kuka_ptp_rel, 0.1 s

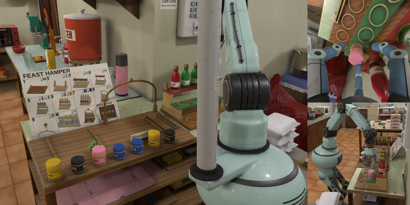R joints 38 36 84 6 54 -39, 444 -349 182, 1 -1 -100, 100 -3 1, 68, tips 0 -42 147, 36 21 147, -36 21 147. Torso joints 282. Base. Camera -491 666 634, 75 -52 -40, -56 -83 3

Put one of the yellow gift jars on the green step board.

PTP_REL {A1 -1.48, A2 -2.27, A3 4.46, A4 -0.03, A5 -2.31, A6 1.32}
GRIP(68.4)
